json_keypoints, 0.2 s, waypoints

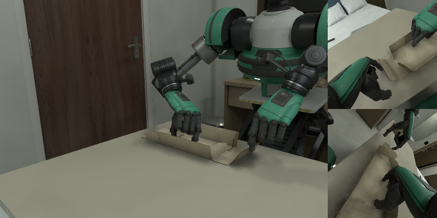R 465 -49 16, 20 1 -98, 1 100 1, 38, tips 12 8 124, 13 80 125, 6 43 73, -10 41 65, -21 39 59. L 403 160 46, -13 -23 -96, -99 9 12, 41, tips 15 -9 124, 17 -85 126, 6 -43 75, -10 -40 66, -21 -39 60. Base. Camera 1051 521 319, -65 -72 -25, -74 67 -3
{"right": {"points": [441.0, -50.0, 133.1, 464.9, -78.2, 15.2, 465.2, -20.0, 15.8], "thumb": [12.2, 8.2, 123.5], "index": [13.3, 79.5, 124.7], "middle": [6.3, 43.3, 72.6], "ring": [-9.6, 40.6, 64.8], "little": [-21.0, 38.8, 58.6]}, "left": {"points": [418.9, 187.0, 161.8, 372.7, 162.2, 49.6, 432.8, 157.0, 42.5], "thumb": [14.7, -8.6, 124.4], "index": [17.3, -85.4, 125.6], "middle": [6.5, -43.2, 74.6], "ring": [-9.6, -40.2, 66.3], "little": [-21.4, -39.1, 59.7]}, "base": [0.0, 0.0, 0.000]}

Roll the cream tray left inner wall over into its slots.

{"right": {"points": [443.7, -51.3, 114.2, 465.2, -80.5, -3.9, 465.1, -21.6, -3.8], "thumb": [14.8, 9.8, 124.1], "index": [15.4, 84.2, 125.6], "middle": [6.4, 43.4, 72.2], "ring": [-9.6, 40.6, 63.9], "little": [-20.7, 38.7, 58.7]}, "left": {"points": [426.7, 199.7, 156.7, 375.8, 155.6, 52.7, 436.0, 146.8, 45.1], "thumb": [14.5, -8.1, 124.4], "index": [20.5, -86.8, 125.9], "middle": [6.5, -43.2, 74.7], "ring": [-9.6, -40.2, 66.4], "little": [-21.2, -39.1, 59.8]}, "base": [0.0, -0.1, -0.001]}
